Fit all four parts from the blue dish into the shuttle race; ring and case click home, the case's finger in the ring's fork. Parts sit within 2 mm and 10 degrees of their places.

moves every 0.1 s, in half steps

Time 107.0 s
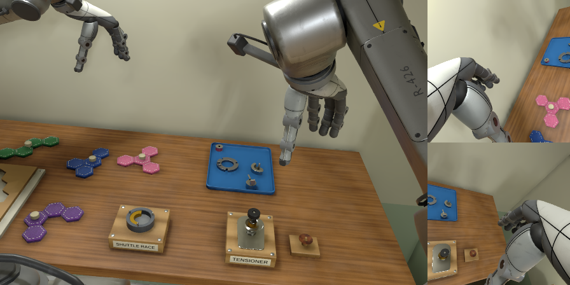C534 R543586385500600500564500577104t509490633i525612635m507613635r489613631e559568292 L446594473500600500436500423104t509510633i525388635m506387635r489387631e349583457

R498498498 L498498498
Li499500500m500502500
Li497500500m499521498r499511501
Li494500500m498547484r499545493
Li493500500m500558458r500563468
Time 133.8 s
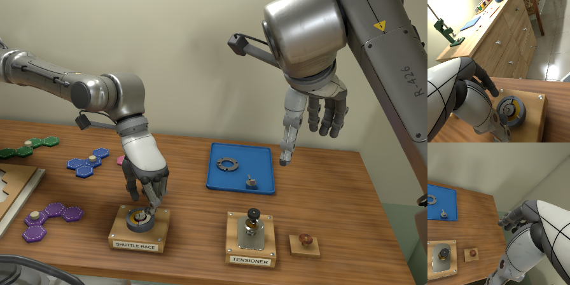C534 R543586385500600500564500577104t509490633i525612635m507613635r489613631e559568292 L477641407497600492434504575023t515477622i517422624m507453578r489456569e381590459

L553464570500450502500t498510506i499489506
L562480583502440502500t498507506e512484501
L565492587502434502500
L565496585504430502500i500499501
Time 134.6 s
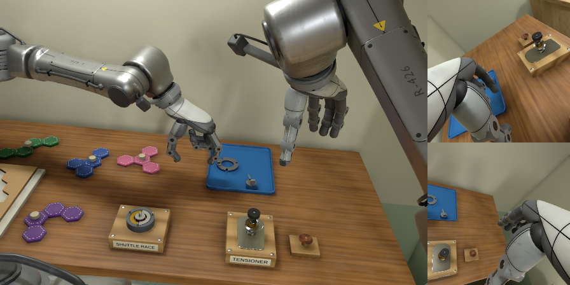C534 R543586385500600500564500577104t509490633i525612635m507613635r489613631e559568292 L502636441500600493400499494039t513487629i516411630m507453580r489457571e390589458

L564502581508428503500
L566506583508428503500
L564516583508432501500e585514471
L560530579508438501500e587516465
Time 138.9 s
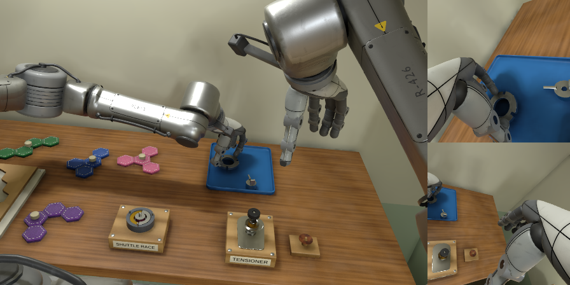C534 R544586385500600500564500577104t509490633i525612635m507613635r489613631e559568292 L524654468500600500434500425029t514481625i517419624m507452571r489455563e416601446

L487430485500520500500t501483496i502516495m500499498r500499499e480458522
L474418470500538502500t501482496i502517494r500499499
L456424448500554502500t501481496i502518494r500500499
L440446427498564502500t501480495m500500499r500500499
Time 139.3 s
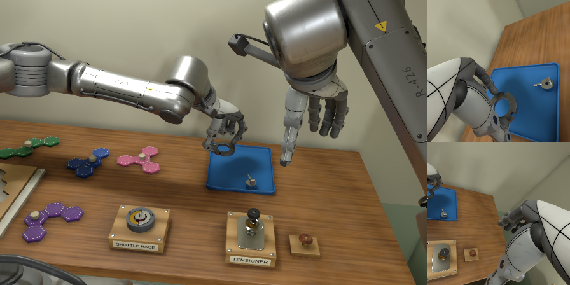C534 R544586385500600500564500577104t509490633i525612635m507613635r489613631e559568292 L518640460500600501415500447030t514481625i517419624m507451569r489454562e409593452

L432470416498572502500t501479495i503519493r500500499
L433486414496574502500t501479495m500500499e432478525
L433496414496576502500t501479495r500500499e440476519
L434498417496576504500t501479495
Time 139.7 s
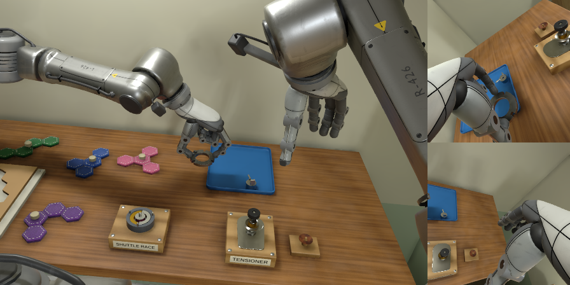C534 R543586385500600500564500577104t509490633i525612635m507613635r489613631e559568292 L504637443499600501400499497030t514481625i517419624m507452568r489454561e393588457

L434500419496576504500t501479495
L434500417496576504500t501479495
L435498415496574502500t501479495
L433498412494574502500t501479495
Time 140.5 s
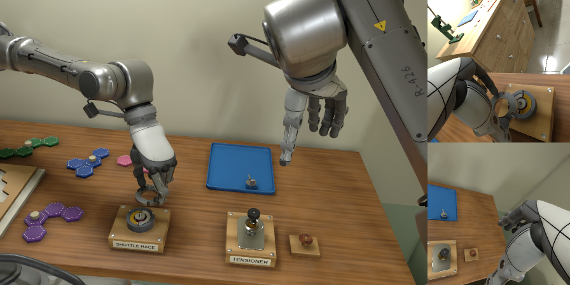C534 R543586385500600500564500577104t509490633i525612635m507613635r489613631e559568292 L478639408496600500441498581030t514481625i517419624m507452568r489454560e385584459

L465520457496526502500t501479495e504512498
L485526481t501479495
L496520496t501479495
L498508498500502502500t501479495
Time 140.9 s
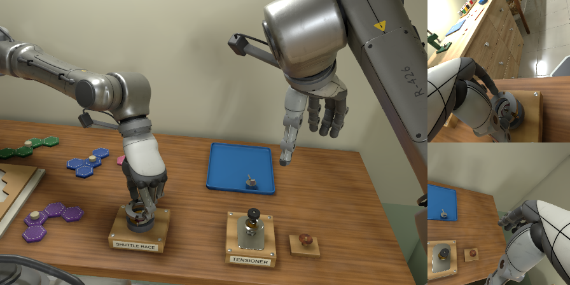C534 R544586385500600500564501577104t509490633i525612635m507613635r489613631e559568292 L475643405496600499447499585030t514481625i517419624m507452568r489454560e385586459

Lt501479495
L496498498500500500500t501479495
Lt501479495
L498500498502498498500t501479495
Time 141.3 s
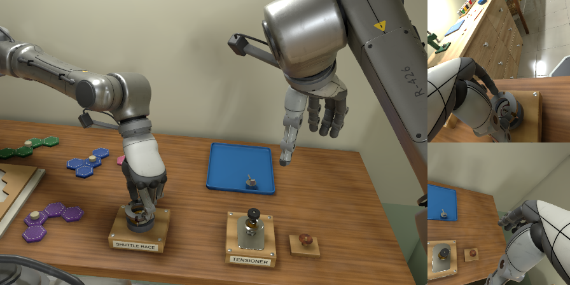C534 R543586385500600500564500577104t509490633i525612635m507613635r489613631e559568292 L475643404496600499448499585030t514481625i517419624m507452568r489454560e385586459

L498502498504498496500t501479495
L498508498t501479495
L498512500t501479495
L498514500500500498500t501479495
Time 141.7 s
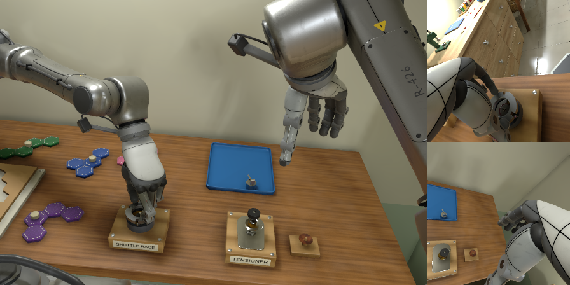C534 R543586385500600500564500577104t509490633i525612635m507613635r489613631e559568292 L475645404497600501447498585030t514481625i517419624m507452568r489454560e385587459

L498510500t501479495
L498508498t501479495
L498504498t502479495
Lt502479495
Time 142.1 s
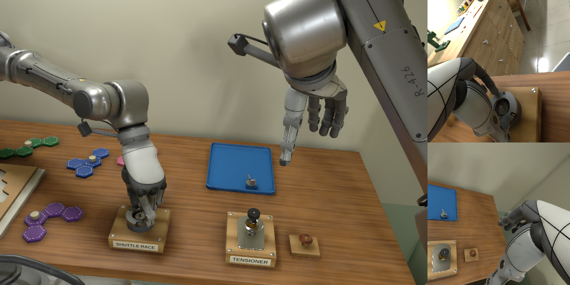C534 R543586385500600500564500577104t509490633i525612635m507613635r489613631e559568292 L475647404498600501447498585030t514481625i517419624m507452568r489454560e384589459

Lt502479495
Lt502479495
Lt502479495
L498500500t502479495
L498508500t502479495
L498518500t502479495
L498524500t502479495
L496530500t501479495
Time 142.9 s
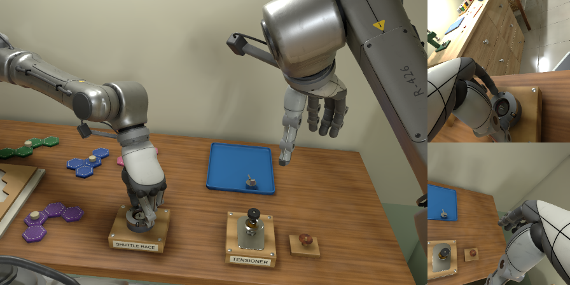C534 R543586385500600500564500577104t509490633i525612635m507613635r489613631e559568292 L475648404498600501447498585031t514483624i518420623m507452568r489454560e384590459

L496530500t501479495i502518494
L496530500t501478496
Lt501478497
L496526502t501478497i502517496
L496516502t501477497
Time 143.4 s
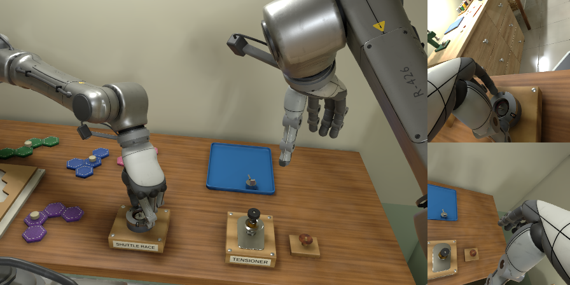C534 R543586385500600500564500577104t509490633i525612635m507613635r489613631e559568292 L475648404498600501447498585032t514484622i517420622m507452568r489454560e385590459

L496506502t501477497
L496498502t501478497
L496494500t501478496
Lt501479496i502519494
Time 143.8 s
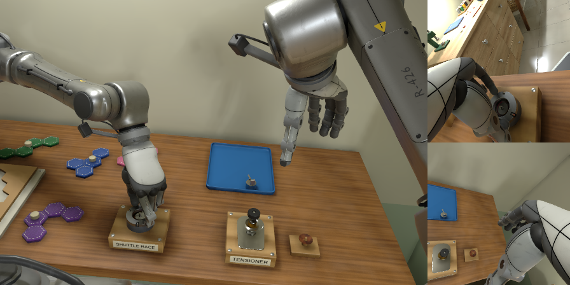C534 R544586385500600500564501577104t509490633i525612635m507613635r489613631e559568292 L475647404497600501447498585030t514482624i517419624m507452568r489454560e385589459

Lt502479494i503520493
Lt502478493
Lt502478493
Lt501483496i502516495
Lt500494499i500506499
Lt500500501i499500500
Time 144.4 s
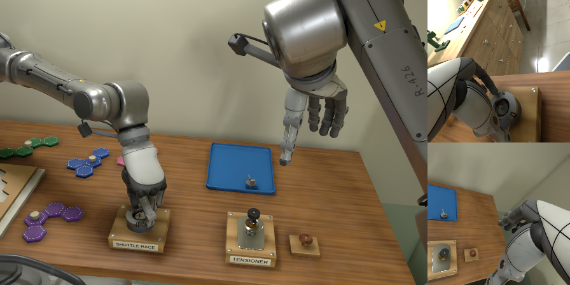C534 R543586385500600500564500577104t509490633i525612635m507613635r489613631e559568292 L475647404498600501447498585030t514482624i517419624m507452568r489454560e384589459

Lt500501501i500499500
Lt499502502i500498500
L498498500m500500501r500500501
Lt500503502i500495504m500501505r500502505
Lm500500506r500503507
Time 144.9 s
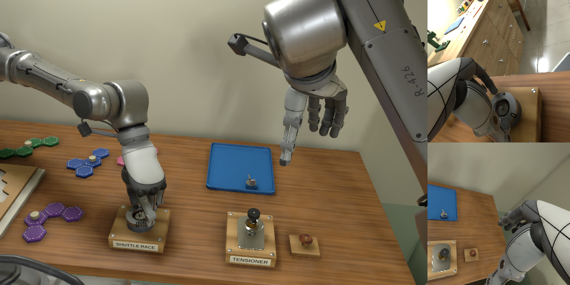C534 R543586385500600500564500577104t509490633i525612635m507613635r489613631e559568292 L475647404498600501447498585034t514484627i517416625m507452570r489455562e384589459

Lt500501500m500500506r500502507
Lt500500499m499500506r500501505
L498496500m499501505r500500504
L498480500m500501504
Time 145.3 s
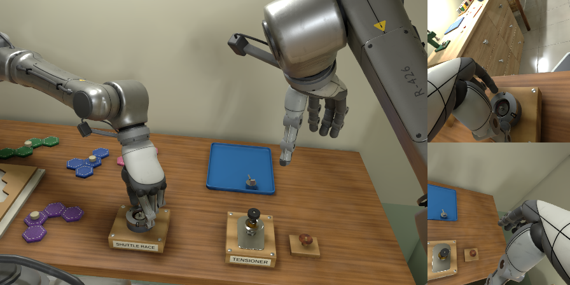C534 R543586385500600500564500577104t509490633i525612635m507613635r489613631e559568292 L475647404498600501447498585036t513485626i517413628m506453578r489457570e384589459

L502462502500496500500
L519452514500474500500m500500501
L538456525500452500500
L551470534500438500500
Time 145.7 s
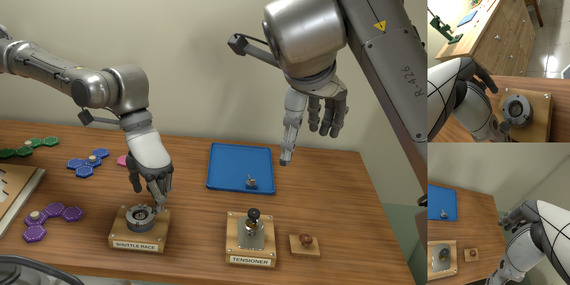C534 R543586385500600500564500577104t509490633i525612635m507613635r489613631e559568292 L479639407497600500433498574036t513485626i517413628m507453580r489457571e384585459

L555484537500432500500
L555492537502430500500
L553496534502430498500
L550496530502430498500
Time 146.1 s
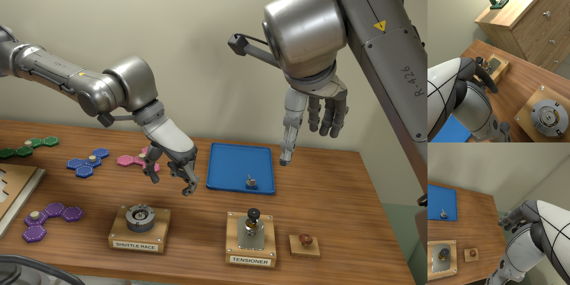C534 R543586385500600500564500577104t509490633i525612635m507613635r489613631e559568292 L491636415496600499406497534036t513485626i517413628m507453580r489457571e388587459

L548498530502430498500
L546500530502430498500
L546502530502430498500e554524482
L544500530504430500500
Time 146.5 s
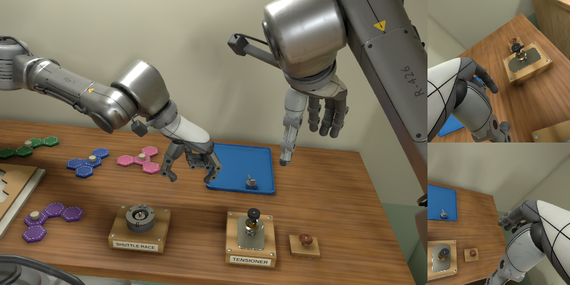C534 R543586385500600500564500577104t509490633i525612635m507613635r489613631e559568292 L501636421497600497401497486036t513485626i517413628m507453580r489457571e396592456

L544498530504430500500
L544500528504430498500
L544500528504430498500
L544500530502430500500
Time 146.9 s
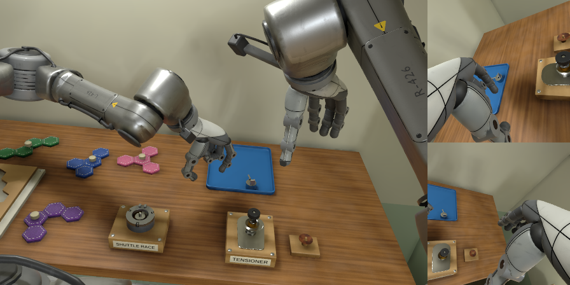C534 R544586385500600500564500577104t509490633i525612635m507613635r489613631e559568292 L511636427498600498420497440036t513485626i517413628m507453580r489457571e410596451

L546498530502430500500e582502458
L546500530504428500500e584498453
L546500530504430500500e587496447
L548502530504430500500
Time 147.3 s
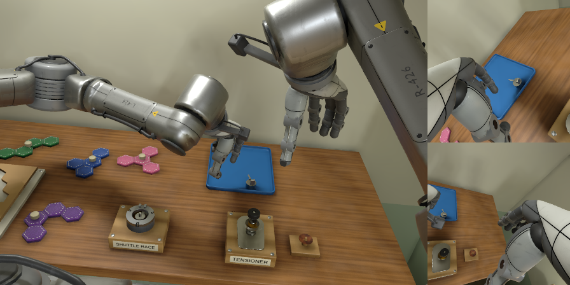C534 R544586385500600500564500577104t509490633i525612635m507613635r489613631e559568292 L521637434499600497459497409036t513485626i517413628m507453580r489457571e426595442

L550502532504430500500
L553510534504430500500e595478419
L553518534504432500500e599454412
L546528530504438500500e592458401
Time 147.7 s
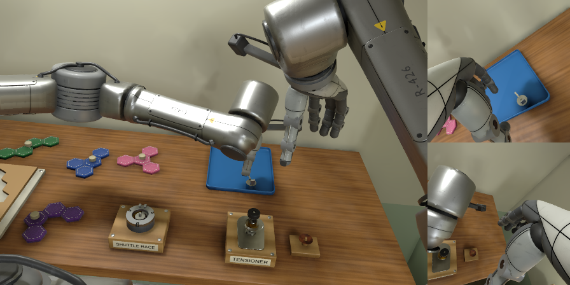C534 R544586385500600500564500577104t509490633i525612635m507613635r489613631e559568292 L532639441499600498507498400036t513485626i517413628m507453580r489457571e445591426

L534536523504448498500e583484390
L515538513504468498500e553506416
L502532504504486498500e526510452
L494518502e509506483
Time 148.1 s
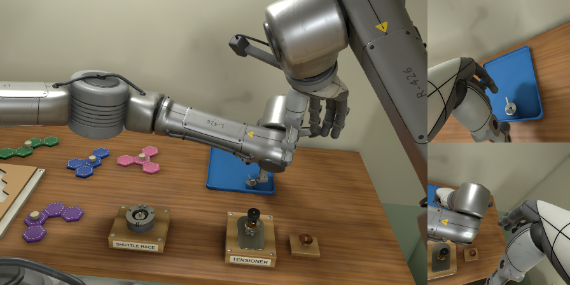C534 R544586385500600500564500577104t509490633i525612635m507613635r489613631e559568292 L537647444500600500532500405036t513485626i517413628m507453580r489457571e456589411

hold
hold
L496498498
hold
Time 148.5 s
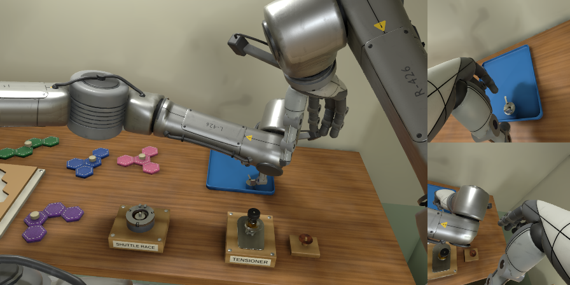C534 R544586385500600500564500577104t509490633i525612635m507613635r489613631e559568292 L537648444500600500532500405036t513485626i517413628m507453580r489457571e455589411

hold
hold
L492496497
hold
hold
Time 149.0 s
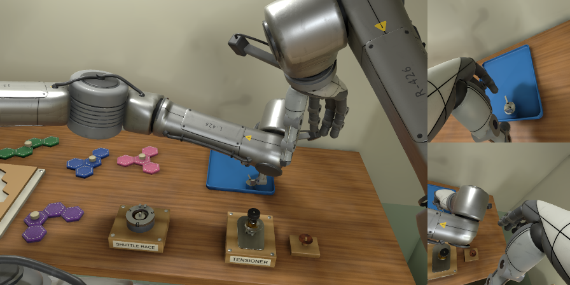C534 R544586385500600500564500577104t509490633i525612635m507613635r489613631e559568292 L537647444500600500532500405036t513485626i517413628m507453580r489457571e455589412

hold
L496502498t501497497i500503497
L496506500500502500500t502493496i500507496
L494508500t502491497i500509497
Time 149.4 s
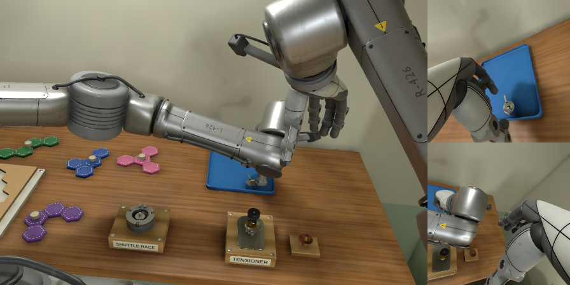C534 R544586385500600500564500577104t509490633i525612635m507613635r489613631e559568292 L537648444500600500531500405028t515480623i517419624m507453580r489457571e455590412

L494508500498504500500t502491499i501510499
L494508498i501510500
L496510498i501510500
L496516498500502500500t501497500i501506500
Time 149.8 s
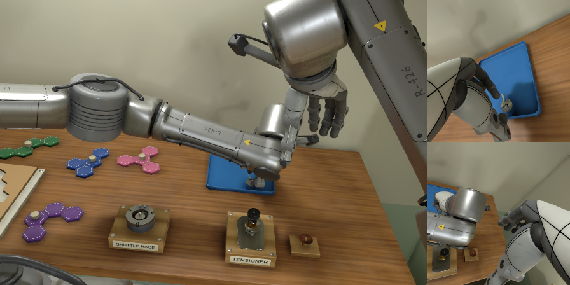C534 R543586385500600500564500577104t509490633i525612635m507613635r489613631e559568292 L537651444500600499530499405015t516473623i518431624m507453580r489457571e455591412

L494520500t501496500i501505500
L494518500t501495500
L494512500t501494500e507500489
Lt501498499i500501499
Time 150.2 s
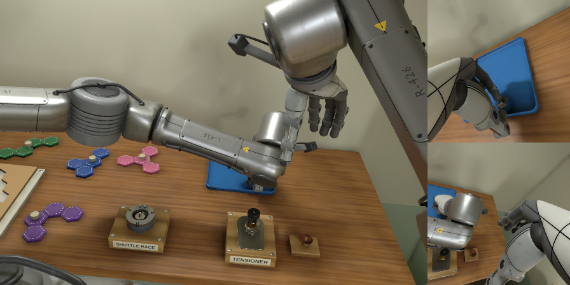C534 R544586385500600500564500577104t509490633i525612635m507613635r489613631e559568292 L537655444500600500529500404007t517467623i519434624m507453580r489457571e455593411

Lt500496499i500504498m500500499r500500499
Lt500498500i499500500m500500501r501500500
Lm500500501r500500501
Li500501501r500500501
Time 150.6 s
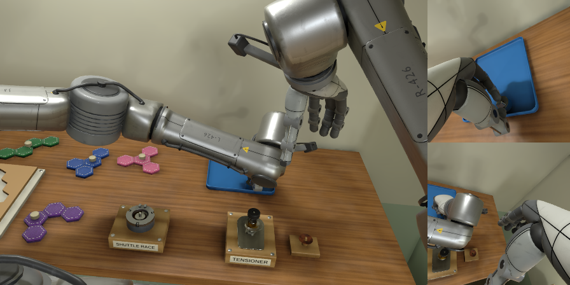C534 R544586385500600500564500577104t509490633i525612635m507613635r489613631e559568292 L537655444500600499529500404005t517465622i518434624m507453580r489457571e455592411

Lt501497500i501505500
Lt501495500
Lt501495500i501506500
Lt501495500i500505500
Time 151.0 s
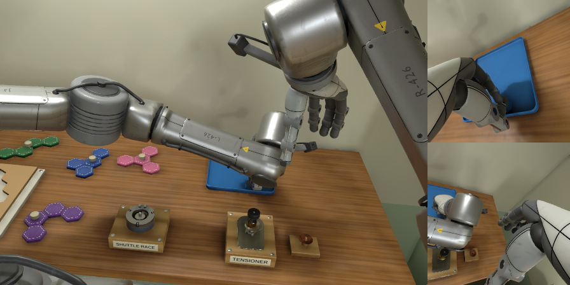C534 R544586385500600500564500577104t509490633i525612635m507613635r489613631e559568292 L537655444500600499529500404000t518460622i520440624m507453580r489457572e455592411

Lt501495500i500505500
Lt501495500i500504499
Lt500498499i500503498m500500499r500500499
Lt500496497i501506496m500500497r500500497
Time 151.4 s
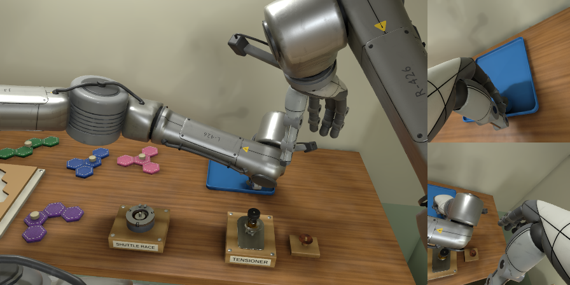C534 R544586385500600500564500577104t509490633i525612635m507613635r489613631e559568292 L537655444500600499529500404000t518458623i519442624m507453580r489457571e455592411

Lt501493496i502509495m500500496
Lt500493497r500500497
L496494498t500493498i501507497m500500497r500500497
L496478498t500493498m500500497r500500497
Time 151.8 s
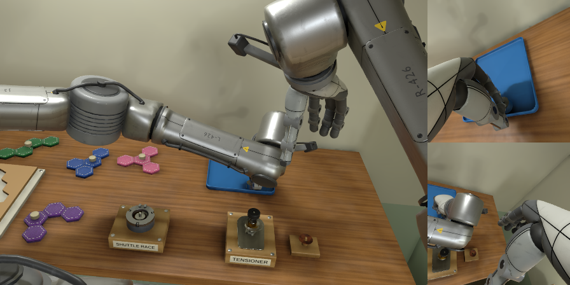C534 R544586385500600500564500577104t509490633i525612635m507613635r489613631e559568292 L537654444500600499529500404000t518458622i519443624m507453576r489457567e455592411

L494458498t500493498m500500497r500500497
L484436495500502500500t500493497m500500497r500499497
L473422486502506500500e476462550
L452424470502508500500t500493497m500500497r500499497e458444571
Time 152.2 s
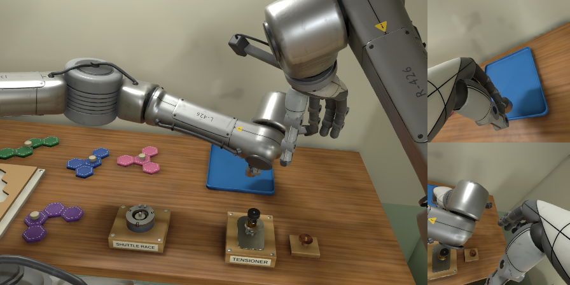C534 R544586385500600500564500577104t509490633i525612635m507613635r489613631e559568292 L534641442500600501527501404000t518458622i519443624m507453572r489456564e451586419

L431440456500508500500e452430576
L416462447500510500500t500493498m500500497r500499498e448422570
L408480443500512502500
Re500502504 L406492440500512504500t500493498i501507496m500499498r500499499e461414537
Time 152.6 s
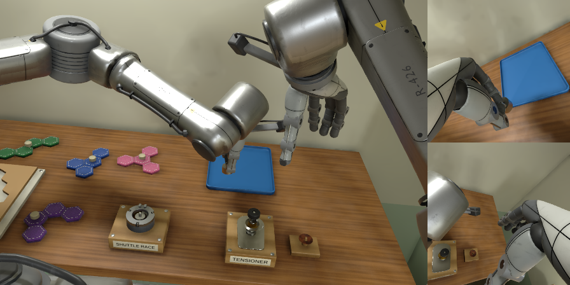C534 R543586385500600500564500577104t509490633i525612635m507613635r489613631e559568292 L517634431501600502519502402000t518458622i519443624m507453569r489455561e440573434

L408500441500512504500e472400520
L408496443500510504500t500493497m500499499r500499499e473422516
L406500440500510504500e470468520
L406498440500512504500t500493497e475466514
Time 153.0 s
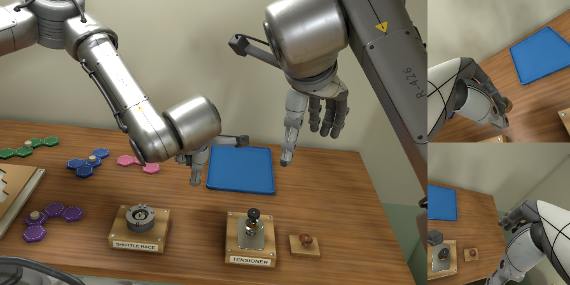C534 R544586385500600500564500577104t509490633i525612635m507613635r489613631e559568292 L499634419501600504511504401000t518458622i519443624m507452568r489454560e433558439

L408500441500512504500t500493497e484454503
L408502441500510504500t500493497e488466501
L410504441500508502500t500493498
L420508449500506502500t500493498
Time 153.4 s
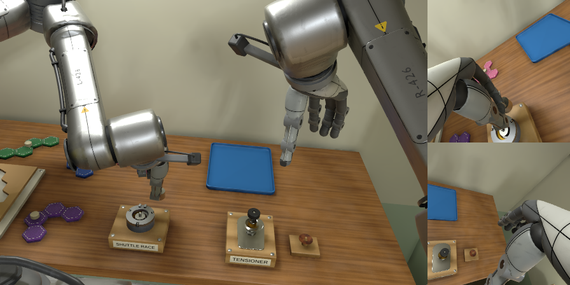C534 R544586385500600500564500577104t509490633i525612635m507613635r489613631e559568292 L481635407501600504504504400000t518458622i519443624m507452568r489454560e429551440

L433514459500506504500t500493497e504492494
L458522475t500493497e513482485
L483526489t500493497e513492489
L496518498t500493497e506504496
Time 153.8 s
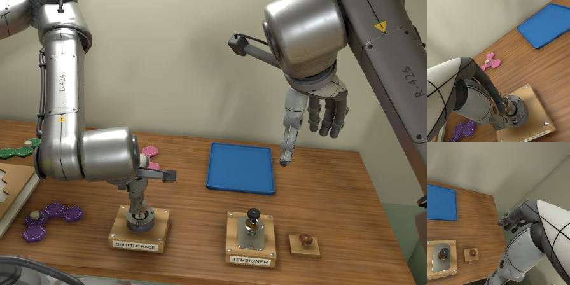C534 R544586385500600500564500577104t509490633i525612635m507613635r489613631e559568292 L474640403499600504502504400000t518458622i519443624m507452568r489454560e431549439

L498506500500500500500t500493497
Lt500493498
Lt500493498
Lt500493498
Lt500493497
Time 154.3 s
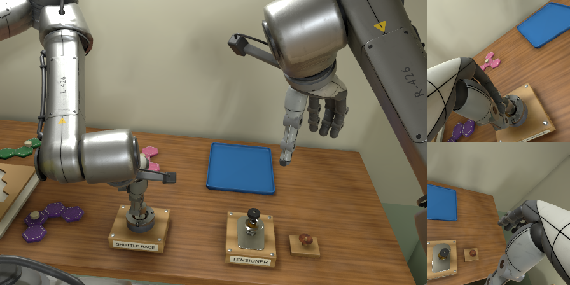C534 R543586385500600500564500577104t509490633i525612635m507613635r489613631e559568292 L474640403500600505502505400000t518458622i519443624m507452568r489454560e431550439

Lt500493497
L500500500t500493497
Lt500493497
L498498500t500493497
Lt500493498
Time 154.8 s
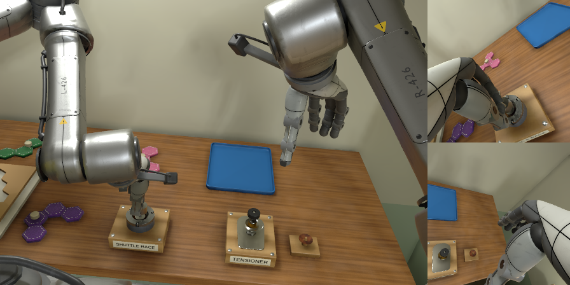C534 R544586385500600500564500577104t509490633i525612635m507613635r489613631e559568292 L475640403500600504502504400000t518458622i519443624m507452568r489454560e431550438

Lt500493498
L496500500502500500500t500493498
Lt500493497
L496502500504500500500t500493497
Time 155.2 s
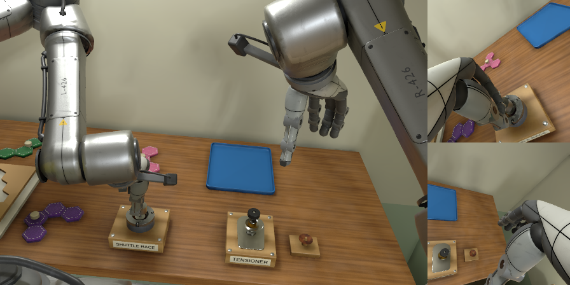C534 R544586385500600500564500577104t509490633i525612635m507613635r489613631e559568292 L475640403499600505502505400000t518458622i519443624m507452568r489454560e432550438

Lt500493497
L496504500t499493497
L496510500502500500500t499493498
L496516500t499493498
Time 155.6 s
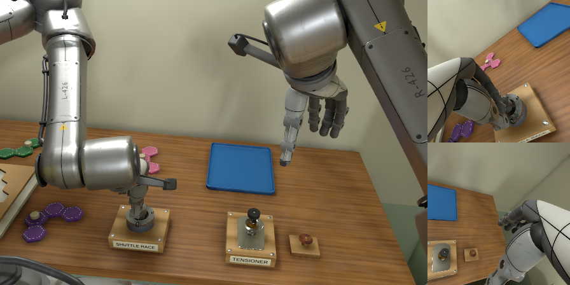C534 R544586385500600500564500577104t509490633i525612635m507613635r489613631e559568292 L474642403499600507501507400000t518458622i519443624m507452568r489454560e433551438

L496518500t499493498
L498518500t499493497
L498516500t499493497
L498512500t499493497
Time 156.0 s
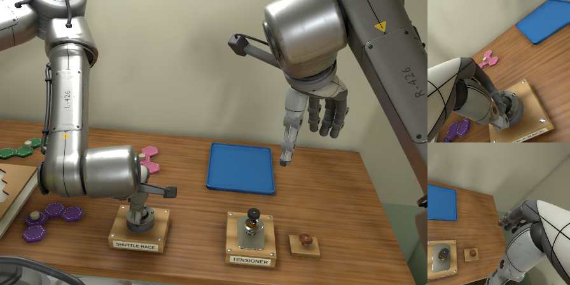C534 R544586385500600500564500577104t509490633i525612635m507613635r489613631e559568292 L474646403499600507502508400000t518458622i519443624m507452568r489454560e434554438

L496508500t499493497
Lt499493497
Lt499493498
Lt499493498
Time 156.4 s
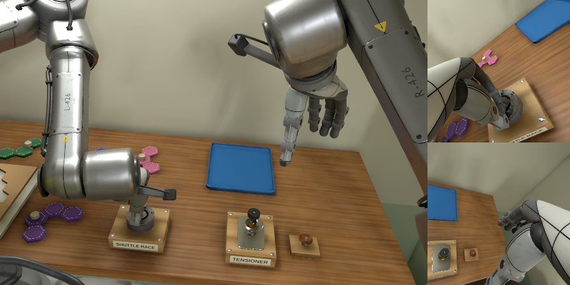C534 R544586385500600500564500577104t509490633i525612635m507613635r489613631e559568292 L474646403499600508501508400000t518458622i519443624m507452568r489454560e434555438

Lt499493498
Lt499493497
Lt500496499i501503498
Lt500500501i500501500
Lt500501500i500499500
